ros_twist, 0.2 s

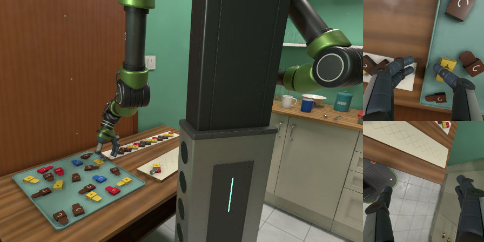R 203 -178 244, 56 0 -83, 72 -49 48, 126, tips 0 -75 146, 12 74 147, -12 74 147. L 423 324 30, 4 -6 -100, -57 82 -7, 38, tips 0 28 145, 12 -27 146, -12 -27 147. Base. Camera -675 320 570, 90 -30 -31, -30 -95 5

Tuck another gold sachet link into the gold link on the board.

right_twist: {linear: {x: 0.000, y: 0.000, z: 0.000}, angular: {x: 0.00, y: 0.00, z: 0.00}}
right_gripper: {position: 0.126}
right_thumb: {thumb_x: 0.000, thumb_y: 0.000, thumb_z: 0.000}
right_index: {index_x: 0.000, index_y: 0.000, index_z: 0.000}
right_middle: {middle_x: 0.000, middle_y: 0.000, middle_z: 0.000}
left_twist: {linear: {x: 0.000, y: 0.006, z: 0.012}, angular: {x: 0.00, y: 0.00, z: 0.00}}
left_gripper: {position: 0.039}
left_thumb: {thumb_x: 0.000, thumb_y: 0.000, thumb_z: 0.000}
left_index: {index_x: 0.000, index_y: 0.000, index_z: 0.000}
left_middle: {middle_x: 0.000, middle_y: 0.000, middle_z: 0.000}
cmd_vel: {linear: {x: 0.000, y: 0.000}, angular: {z: 0.00}}
